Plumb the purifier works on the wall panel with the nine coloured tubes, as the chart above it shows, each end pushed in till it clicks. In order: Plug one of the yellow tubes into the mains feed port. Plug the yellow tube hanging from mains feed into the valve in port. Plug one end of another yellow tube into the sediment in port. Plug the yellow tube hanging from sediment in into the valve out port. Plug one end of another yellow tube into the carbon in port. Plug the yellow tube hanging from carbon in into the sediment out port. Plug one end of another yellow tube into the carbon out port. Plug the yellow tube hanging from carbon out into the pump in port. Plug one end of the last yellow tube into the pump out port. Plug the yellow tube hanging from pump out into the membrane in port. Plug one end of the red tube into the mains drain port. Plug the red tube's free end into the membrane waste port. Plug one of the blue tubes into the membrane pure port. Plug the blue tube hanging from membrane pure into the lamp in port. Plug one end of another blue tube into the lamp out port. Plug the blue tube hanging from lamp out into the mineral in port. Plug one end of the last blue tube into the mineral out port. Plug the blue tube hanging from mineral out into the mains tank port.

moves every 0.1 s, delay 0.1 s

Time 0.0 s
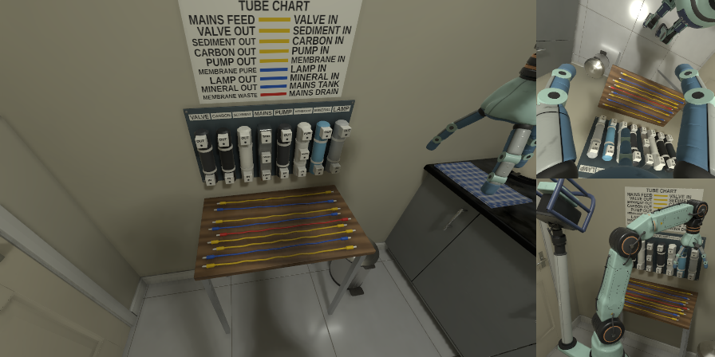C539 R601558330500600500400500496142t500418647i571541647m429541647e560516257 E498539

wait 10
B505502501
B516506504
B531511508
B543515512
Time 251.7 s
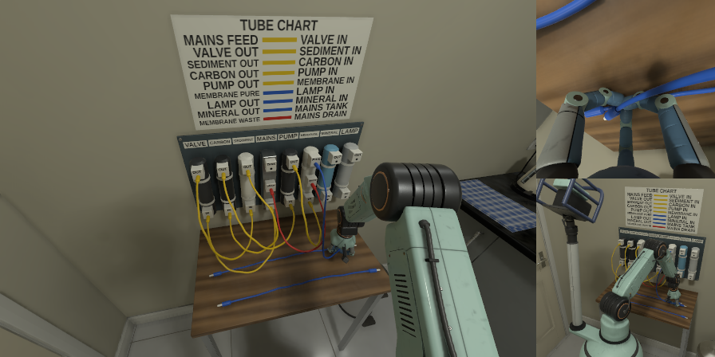C536 R573689377508598516423496564000t500490635i501501633m491506633e560557315 E492536

hold
Rt500508498
Rt500508497
Rt500515487i485488484m516490486
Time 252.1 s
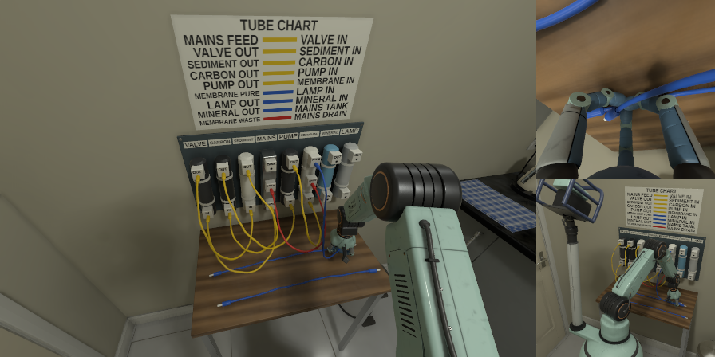C536 R573689377508598516423496564000t500493635i500504633m489507633e560557315 E492536

Rt500524475i474482465m528483469
R500502501t500529466i470479449m533480454
R500499500t500528469i471479451m533481456
R502496496m533482457
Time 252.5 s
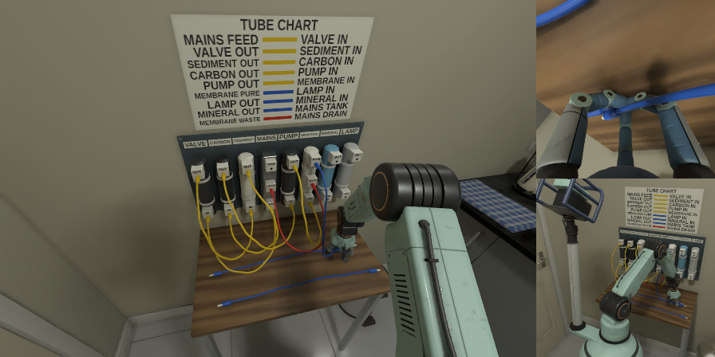C536 R573689377508598516423496564000t500495633i499504632m490505632e560557315 E492536

R504495492
R505497488
R506500487
R505502490
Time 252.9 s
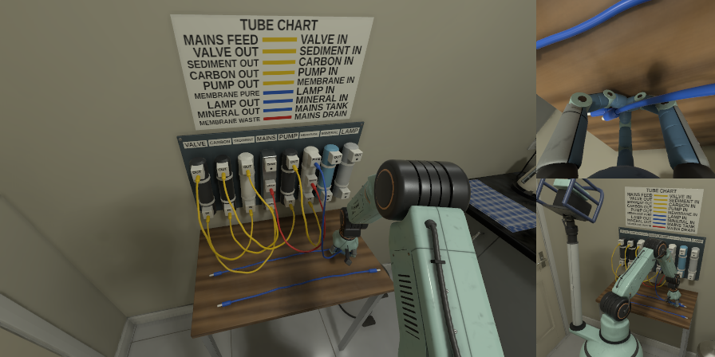C536 R575688373508598516423496564000t500495633i499504632m490505632e561555313 E492536

R502503495
R500503498
hold
hold
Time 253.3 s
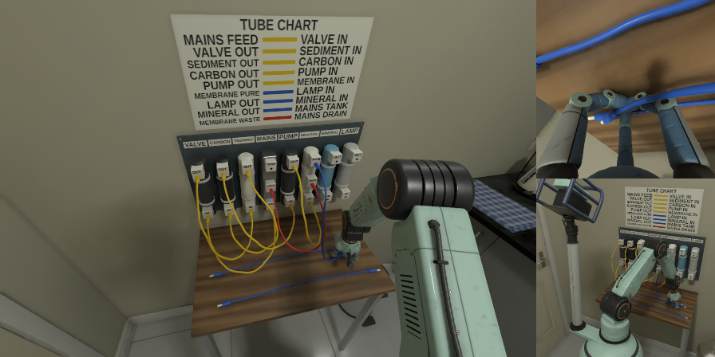C536 R576689371508598516423496564000t500495633i499504632m490505632e561555313 E492536

Rt500527470
R500501500t500522476i475482461m529484465
Rt500506490i491492484m515492485
R500501501t500489498i513504498m497503498
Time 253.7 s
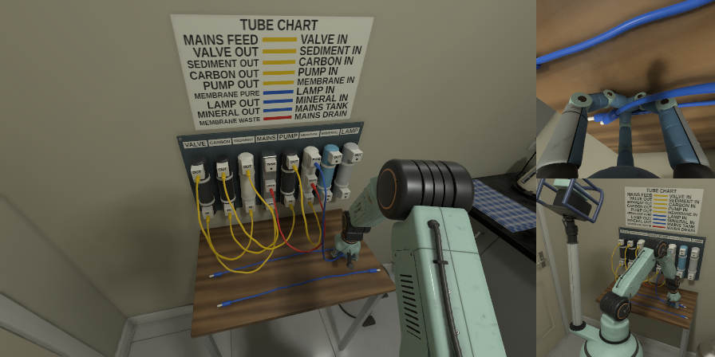C536 R576689371508598516423496564000t500494632i500503632m490505631e561555313 E492536

R500501501t500485500i518507501m492506501
R500501500t500488502m491506503
Rt500493502i510505503
hold
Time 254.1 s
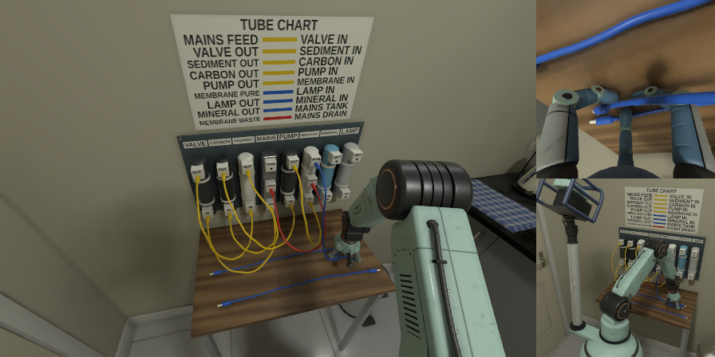C536 R576689371508598516423496564022t500480632i515509632m483510632e561555313 E492536

Ri504502501
Ri504502501
hold
hold
Ri503501502
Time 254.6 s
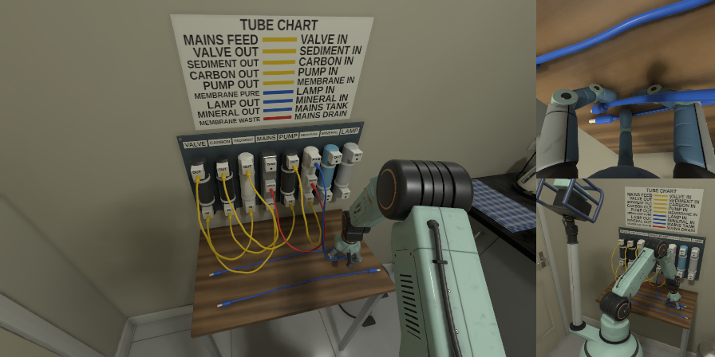C536 R576689371508598516423496564026t500479633i518510632m482511632e561555313 E492536

R500501500
hold
R502501500499503499500
R504500499498506498500i503502503
R507500499496509498500
R509500499495511497500i502500502
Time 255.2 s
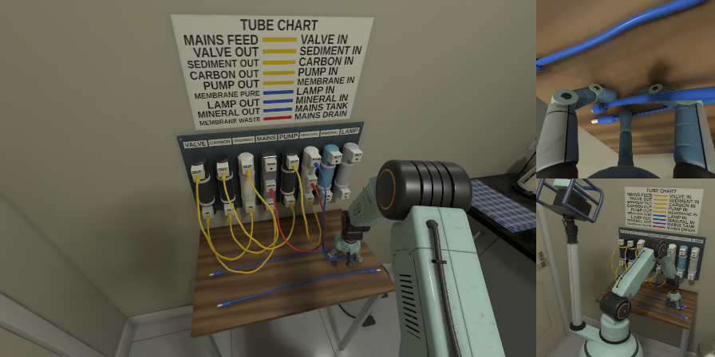C536 R577689371510599513427499568027t500479633i519512633m482511632e561556314 E492536

R508501499495510496500
R505501499496508497500i501499501
R503501499i500499501
hold
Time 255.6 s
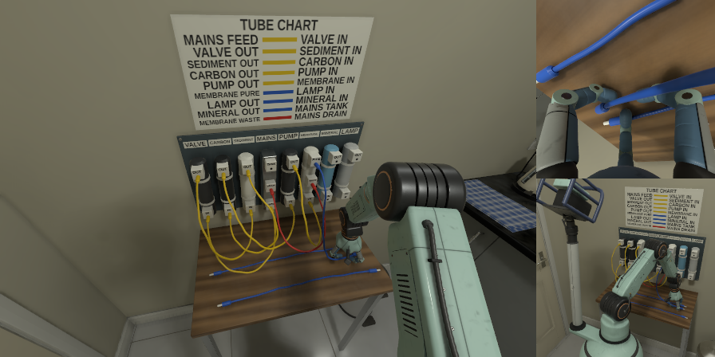C536 R580689370515599505437506577027t500479633i520512633m482511632e561557315 E492536

R501501500i499499500
hold
hold
hold
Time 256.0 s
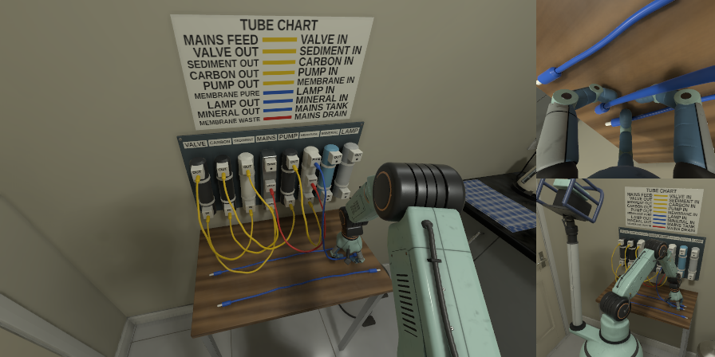C536 R580689370515599505437506577026t500479633i519511633m482511632e561557315 E492536

Ri499499500
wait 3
R499500498
R497500496
R495500493i500501500
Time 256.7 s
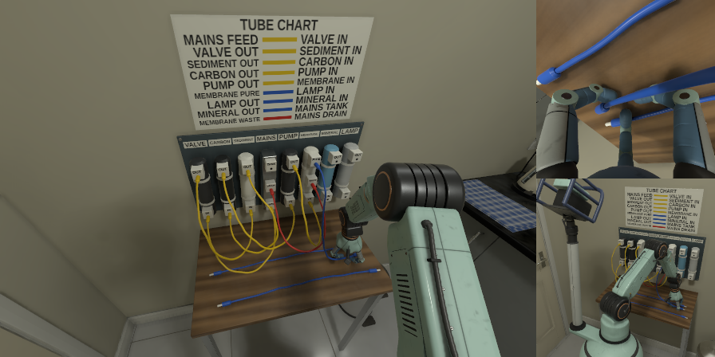C536 R579689370516599505437506577025t500479633i518510633m482511632e561557315 E492536

R495500491
R496500492
R497500495
R498500498i501500500
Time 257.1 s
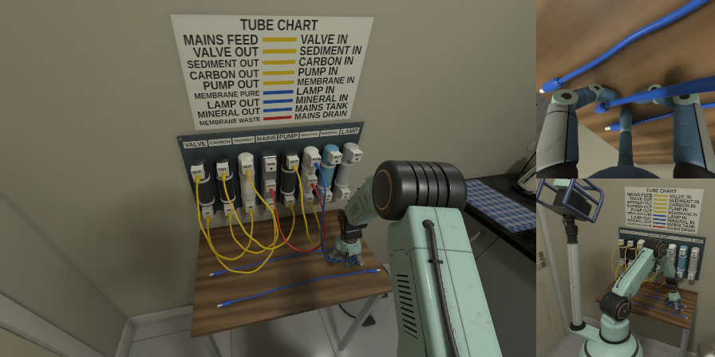C536 R577689366516599505437506577025t500479633i517510633m482511632e560555314 E492536

hold
hold
hold
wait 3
R499499501499500501500t500489500i510506501m489506501
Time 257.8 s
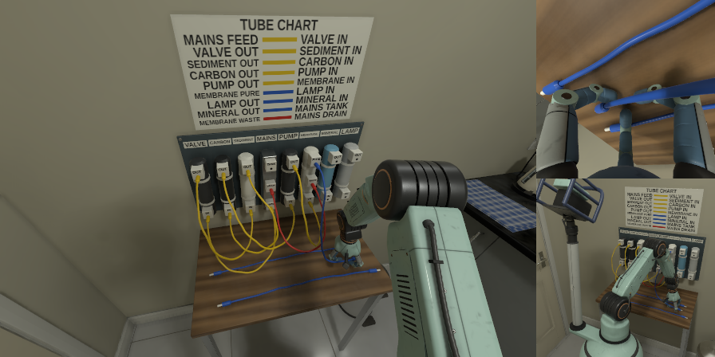C536 R577689366516599505437506577026t500479633i518510633m482511632e560555314 E492536

R498497502498500502500t500486506i521512514m479512514
R499497502t500475513i523514514m476513514
R499497502498501502500i523514513
R498501502498501502500i526516509
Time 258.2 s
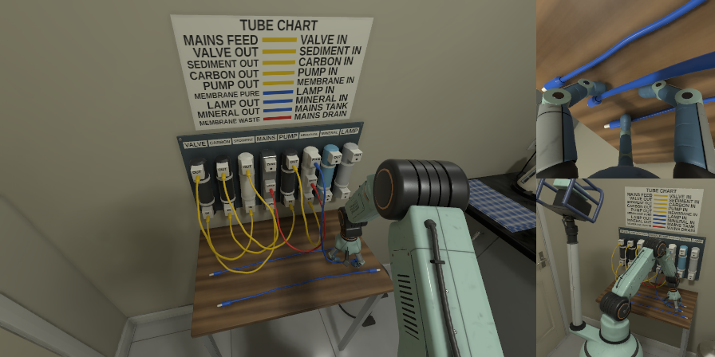C536 R577686367513599503437506577066t500455645i528515642m459523646e560555314 E492536

R497502502498500502500i527517506
R497503502498500501500i528518504
R497503502498500501500t500498500i528519502
R497503502497500501500i527518500
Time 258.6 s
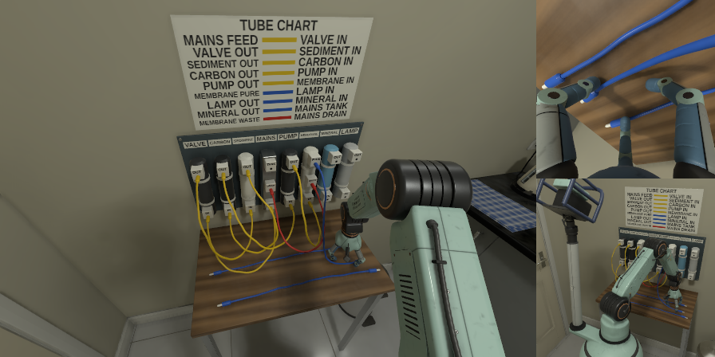C536 R576685368509600500437505577081t500451646i541523647m457524647e561555314 E492536

R497503502i523515498
R497502502498500500500
R497501502498500501500i507505498m500501500
R498498502i493496500m501501500
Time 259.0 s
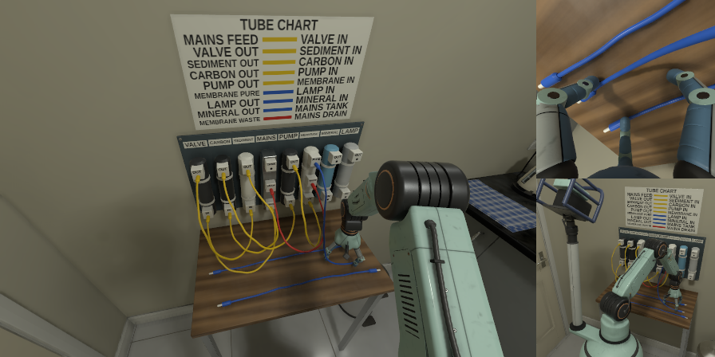C536 R575685369507600497437506577099t500450647i562537646m456524647e561556314 E492536

R499497501i484490501
R499497502i484490501
R498497502i489493500
R498498502
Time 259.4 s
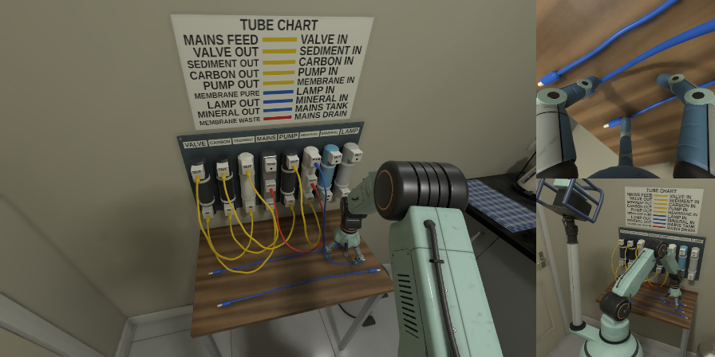C536 R574684369507600497437507577086t500450647i546527647m457525647e561556314 E492536

R498500502
R499500502i499499500
R499500502
R498500502
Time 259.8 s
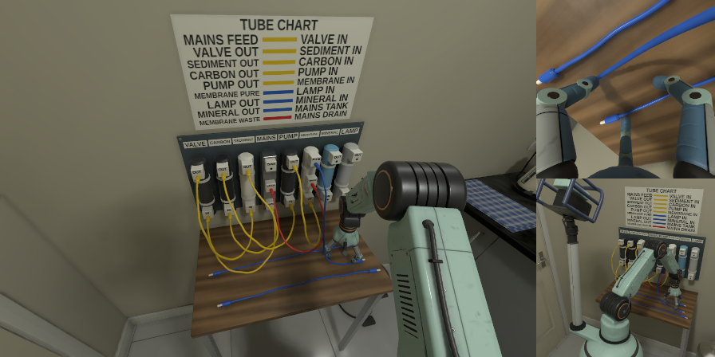C536 R574683370507600497436507577085t500450647i544525647m457525647e560556314 E492536

R498500502
hold
hold
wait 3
R500499500500501500500t500511495i490494493m510494493
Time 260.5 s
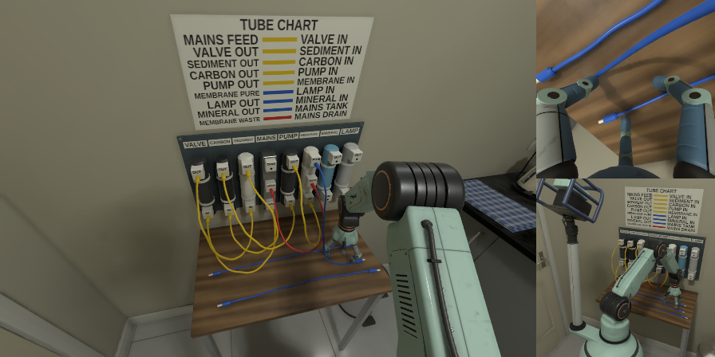C536 R573683371507600497436507577085t500450647i544525647m457525647e560557314 E492536

R501498500t500512493
R502496499500502499500t500511492i489494491m511494491
R502494499500502499500t500514490i488493491m511493491
R502492499500502499500i489494493m510494493
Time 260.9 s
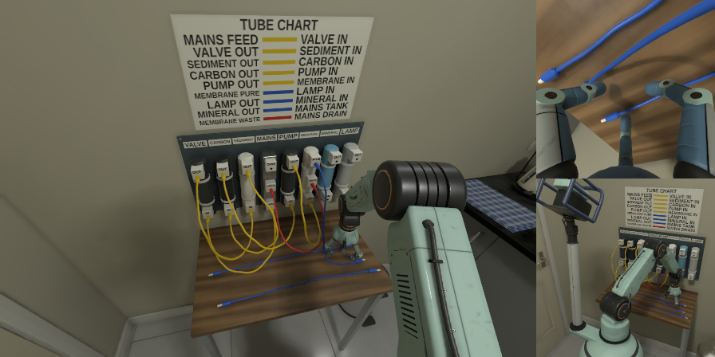C536 R574682371507600497439507579053t500465637i530517637m470517637e560555314 E492536

R503491499500503499500i491495496m509494496
R504492499500504498500i494496499m506496499
R505493498500504498500t500502500i495497500m505497500
R507494497500504498500t500503500
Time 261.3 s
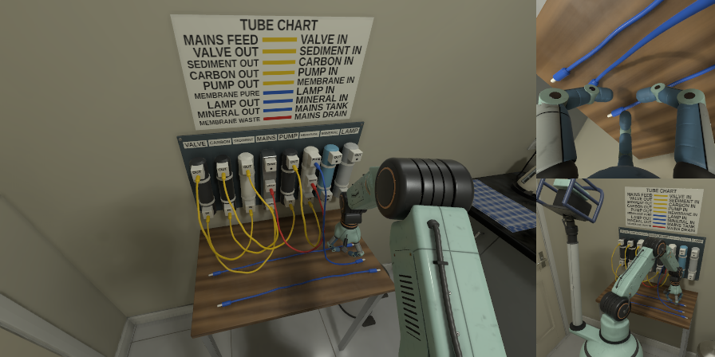C536 R575678370510599496443509582033t500473633i520512633m480512633e560553312 E492536

R508496497500505498500t500505500
R509498497500505498500t500505498i496498497m504498497
R510498497501506498500t500511494i487492491m514492491
R511498496501506498500t500503498i495497497m505497497
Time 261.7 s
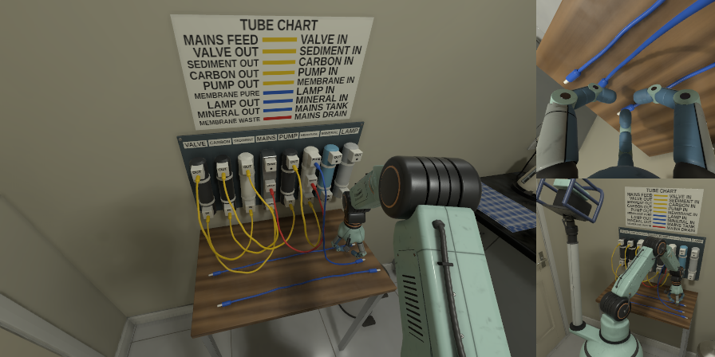C536 R579677369512599496450509586019t500480631i514508630m485508630e561552311 E492536

R511499495500506498500t500499502i504502503m496502503
R511500496500506498500
R510499497500505498500
R509499497500505498500
